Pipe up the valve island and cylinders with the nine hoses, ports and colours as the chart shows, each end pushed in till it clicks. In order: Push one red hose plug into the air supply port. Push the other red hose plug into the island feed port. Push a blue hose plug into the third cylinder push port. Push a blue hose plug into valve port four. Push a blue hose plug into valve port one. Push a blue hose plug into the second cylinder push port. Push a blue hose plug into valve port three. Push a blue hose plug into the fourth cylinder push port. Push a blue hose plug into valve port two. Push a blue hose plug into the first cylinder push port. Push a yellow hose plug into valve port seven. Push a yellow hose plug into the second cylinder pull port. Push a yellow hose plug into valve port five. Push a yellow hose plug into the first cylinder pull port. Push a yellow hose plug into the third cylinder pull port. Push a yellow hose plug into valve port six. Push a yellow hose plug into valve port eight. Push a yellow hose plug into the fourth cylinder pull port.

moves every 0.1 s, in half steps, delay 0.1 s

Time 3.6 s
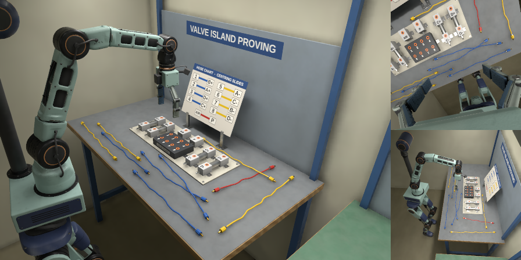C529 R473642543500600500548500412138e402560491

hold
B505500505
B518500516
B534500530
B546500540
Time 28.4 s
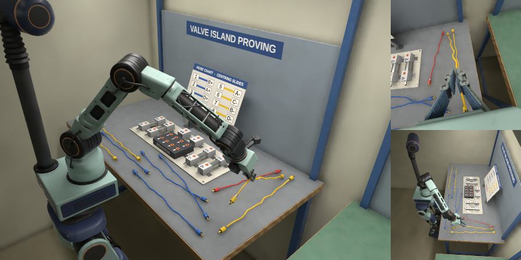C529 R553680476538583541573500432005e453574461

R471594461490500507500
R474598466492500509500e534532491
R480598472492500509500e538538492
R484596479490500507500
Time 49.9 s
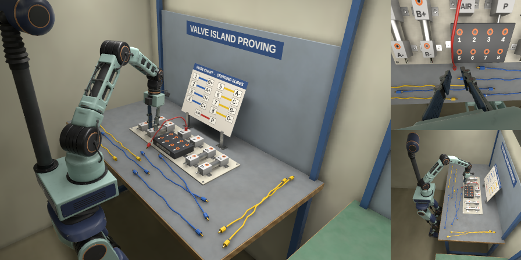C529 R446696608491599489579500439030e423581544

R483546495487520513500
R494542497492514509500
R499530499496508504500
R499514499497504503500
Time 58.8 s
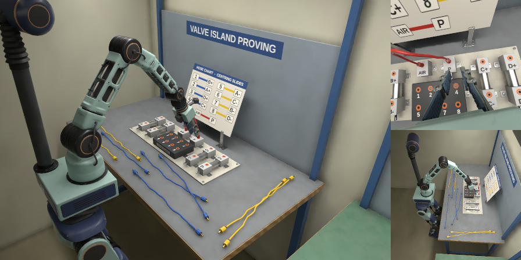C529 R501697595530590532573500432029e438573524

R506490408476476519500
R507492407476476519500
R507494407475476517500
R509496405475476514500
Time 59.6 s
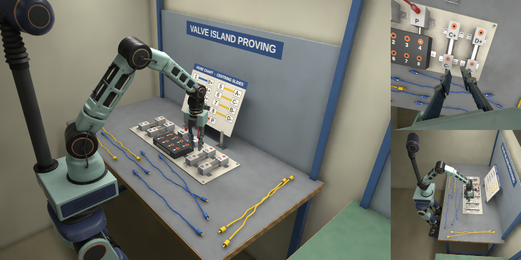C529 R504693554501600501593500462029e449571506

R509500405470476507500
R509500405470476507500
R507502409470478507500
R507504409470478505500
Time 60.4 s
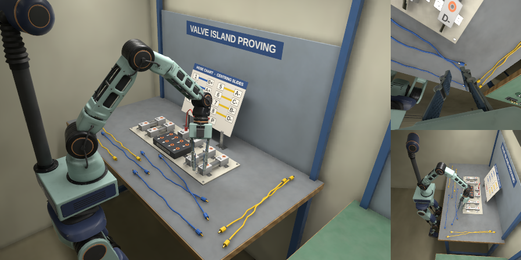C529 R507694513498591459600500496029e452573505

R506514416470476496500
R505520421470478496500
R506530428472478495500
R505546435470476493500
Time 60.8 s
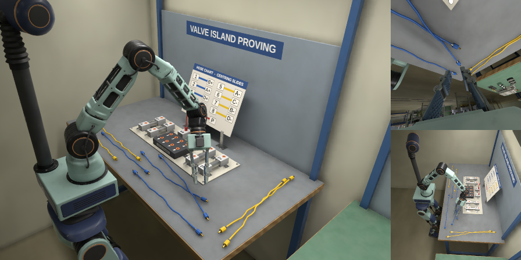C529 R508697494508580441599500514029e452574508

R504554453476478493500
R504556473482484493500
R504544487487490496500
R501530493491494497500
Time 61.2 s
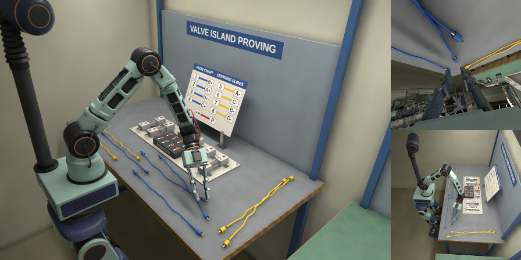C529 R509708483521568429596500529029e457582517

R500516497497496497500
hold
R500500500500500500500
R500500500
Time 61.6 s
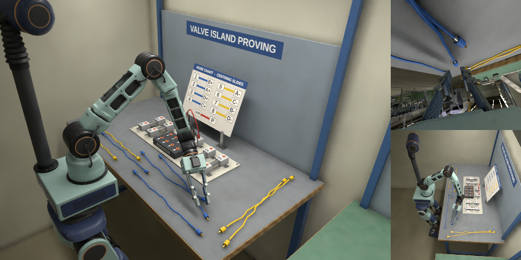C529 R509713482525564428595500532029e459587521

hold
hold
hold
R507520487500496500497
R514540474501492501500
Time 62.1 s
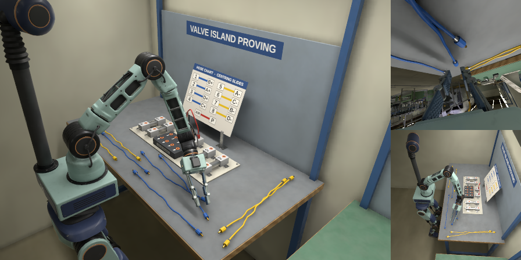C529 R509713482525564428595500532029e459587521

R512542476501492501500
R507528487
R503516494
R503510497
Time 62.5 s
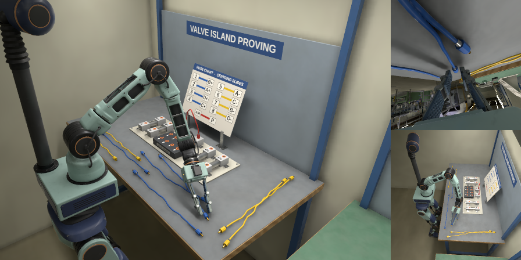C529 R511721478527565429593500536026e463592522

hold
hold
hold
R500500500501500499473
hold
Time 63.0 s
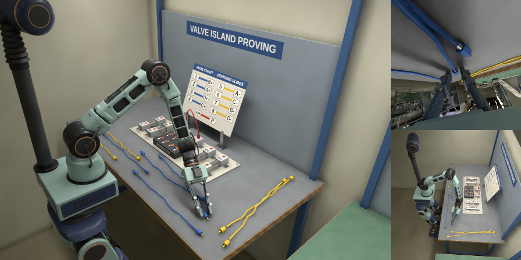C529 R512722477527565429593500536026e463593523

hold
hold
hold
hold
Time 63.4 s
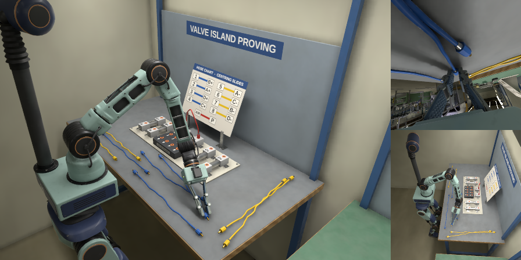C529 R512722477528565430593499536015e463593523

R500486500503502503500
R501464499507504504500
R506438500514508505500
R513416501521514507500
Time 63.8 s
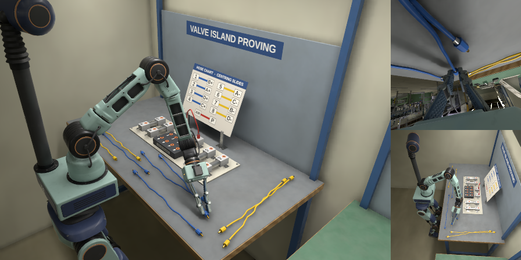C529 R512718478526567431594500535015e462589519

R535414509527516510500
R563434522530516509500
R571460539531518508500
R562476557531518508500
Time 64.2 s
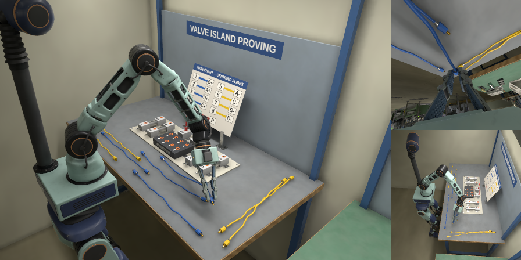C529 R520701480515581443597500525015e457576503

R541484570533516507500
R522486580533516504500
R510488585534518502500
R504490588534518502500
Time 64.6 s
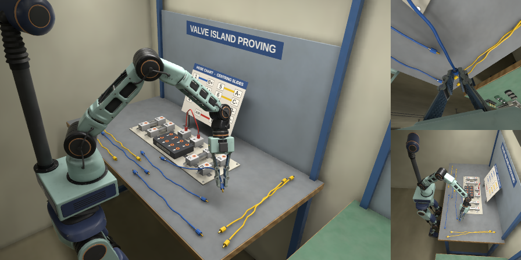C529 R529696495504593463599500511015e461578496

R498492591535518501500
R493492591534518500500
R490492591533518498500
R487494594533518498500
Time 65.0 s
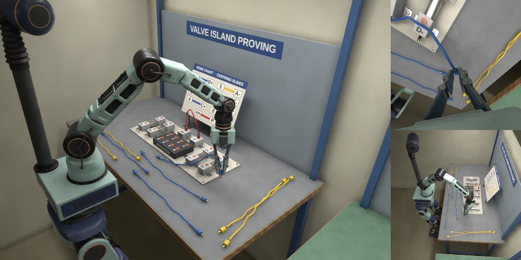C529 R529694514500599487600500498015e461578493

R483496592534516497500
R483494592534516497500
R481494591534518494500
R482498594534518494500
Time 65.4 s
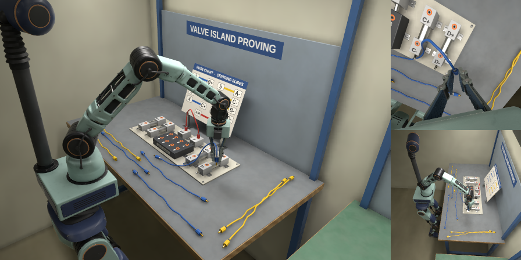C529 R526693535502599511599500484015e459576492

R482498594532518492500
R483500592532518492500
R483502592534518491500
R483504592532516490500
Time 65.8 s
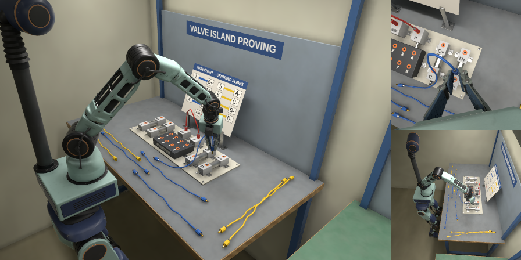C529 R522692555510593534596500471015e457574490

R490508591531516488500
R503518589531518485500
R508530569525514488500
R508542541515508493500
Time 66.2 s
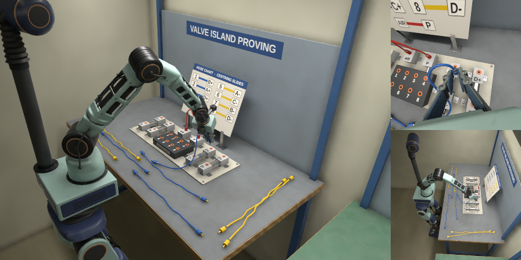C529 R521694576524582552591500458015e461577490

R506542517
R501530504
R499516499501500499500
R499508499
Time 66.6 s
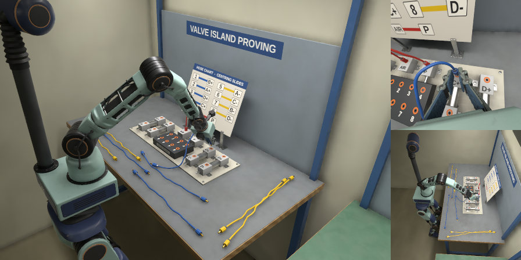C529 R522702581529577557589500455015e468585490

hold
hold
hold
hold
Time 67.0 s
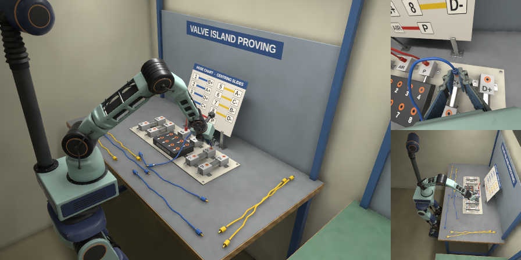C529 R522703581529576557589500455015e469586489

R499508501504500501500
R499512501507500501500
R500510500
R500508500
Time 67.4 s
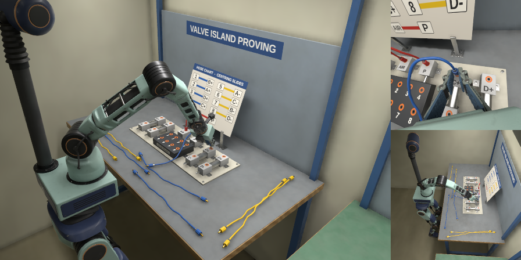C529 R522704581529575559589501455015e471588487

R500508500501500499500
R500510500
R500514500500500500500
R497518500
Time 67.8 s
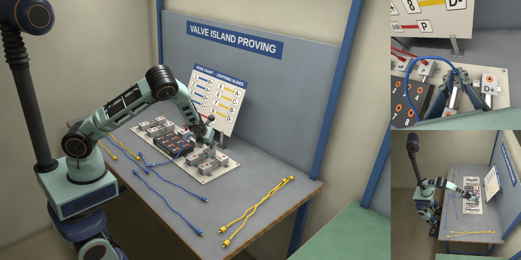C529 R522706581530574560589501455015e473590485

R499516499499500501500
hold
hold
R499516499
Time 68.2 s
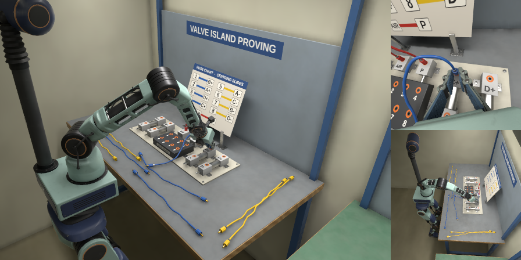C529 R522707581530574560589501455015e474592485

R499522499496500501500
R499530499494500503500
R499534499
R499530499
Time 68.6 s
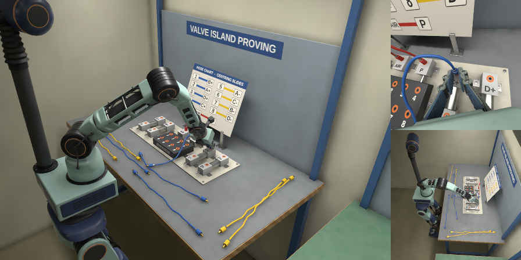C529 R522708581530574560589500455015e474592486

hold
hold
R499514499497500503500
R499504499500500503500
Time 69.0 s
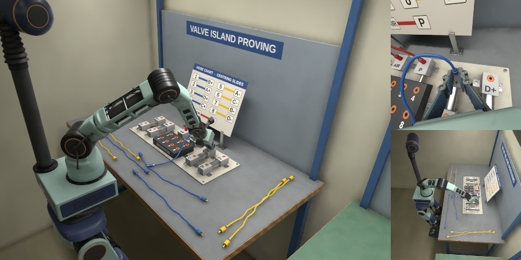C529 R522709581530574560589500455015e475593486

R499500499
R497498500
hold
hold
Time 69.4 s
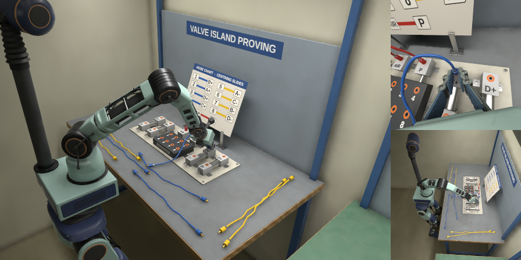C529 R522709581530574560589501455015e474593485

R499496499500500500514
hold
hold
R500500500
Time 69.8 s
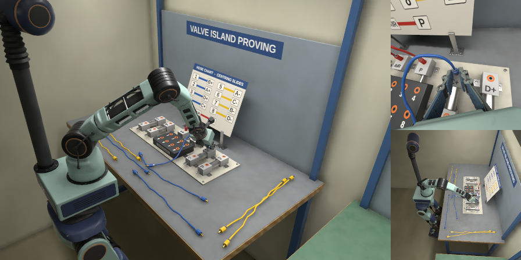C529 R522708581530574560589501455023e474592486

hold
hold
R497494494499500501500
R493480485496502501500
